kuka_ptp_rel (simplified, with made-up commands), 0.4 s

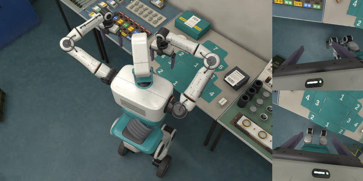R joints 128 13 -84 99 -51 96 -89, 304 8 241, 0 0 -100, 0 -100 0, 128. L joints 10 121 10 111 126 -97 23, 321 405 217, 0 0 -100, 0 -100 0, 128. Torso joints 261. Base. Camera -561 -451 1556, 40 33 -86, 51 -85 -9

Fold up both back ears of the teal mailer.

L: PTP_REL {A1 0.09, A2 -0.03, A3 -0.03, A4 0.04, A5 -0.01, A6 -0.03, A7 0.02}
SET_base({forward 0.1, left 0.0, turn_left -11.02})
